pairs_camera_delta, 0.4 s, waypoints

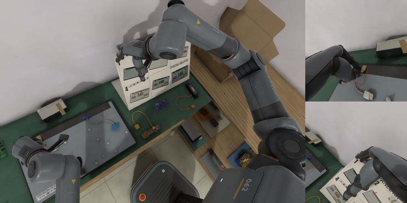R -79 -124 560, -18 42 89, -72 -67 17, 96, tips 17 -13 122, 29 106 124, 6 107 125, -18 107 121. L -452 163 598, -32 18 93, 87 43 22, 0, tips 16 -38 123, 24 -50 125, 6 -44 69, -13 -41 61. Base. Camera 733, 18 -42 -89

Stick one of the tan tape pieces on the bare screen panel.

R: position x=+0 y=+0 z=+0 | L: position x=+1 y=+11 z=+10 rotation rx=-4.5 ry=+2.1 rz=-1.9 thumb thumb_x=+0 thumb_y=-2 thumb_z=-1 index index_x=+0 index_y=+4 index_z=-1 middle middle_x=+0 middle_y=+0 middle_z=-1 ring ring_x=+0 ring_y=+0 ring_z=+1
